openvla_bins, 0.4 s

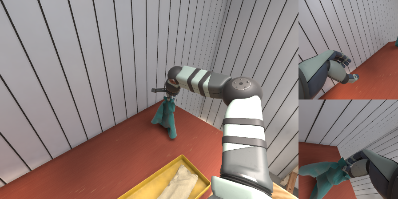R 110 -1 793, -2 73 68, 24 -66 71, 0, tips 15 35 103, 18 48 105, 6 47 105, -11 41 102. L -447 290 282, 37 34 87, 40 78 -48, 40, tips 13 -13 104, 18 -66 105, 3 -66 106, -11 -66 102. Base. Head -42 34. Camera 1552, 0 -83 -56

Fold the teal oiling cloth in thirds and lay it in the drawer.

110 122 105 128 111 118 0 128 128 128 128 128 128 128 128 128 128 128 128 130 135 131 130 133 117 76 128 121 127 128 132 128 128 130 128 128 129 128 128 128 128 128 128
